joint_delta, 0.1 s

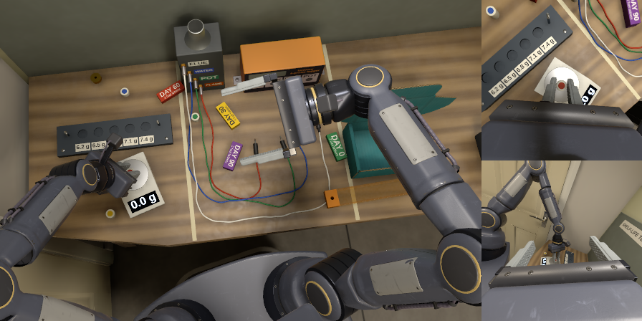R joints -9 -3 -15 111 61 80 47, 365 -97 1231, 11 98 -17, 91 -3 42, 110. L joints 9 28 10 115 -10 26 128, 456 146 896, 21 -34 -91, -84 -54 1, 21. Torso joints 501. Base. Camera 109 -14 1965, 26 -9 -96, -32 -95 0

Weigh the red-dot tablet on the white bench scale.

L500508497502498490499497 B500500500
